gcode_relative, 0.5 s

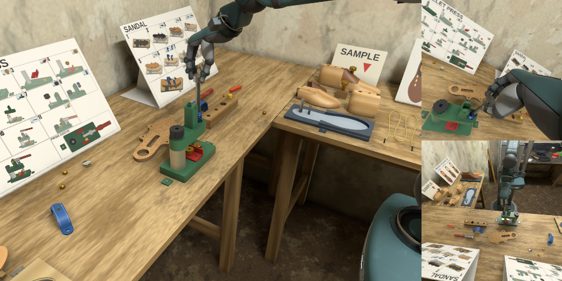R 627 -44 240, 5 15 -99, 95 -32 0, 15, tips 15 32 124, 24 61 125, 6 63 125. Base. Camera 217 602 554, 41 -73 -55, -86 -51 3

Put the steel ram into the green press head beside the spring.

G91 G1 X-0.5 Y-0.2 Z-53.7 A0.0 B0.0 C0.0 S0.5
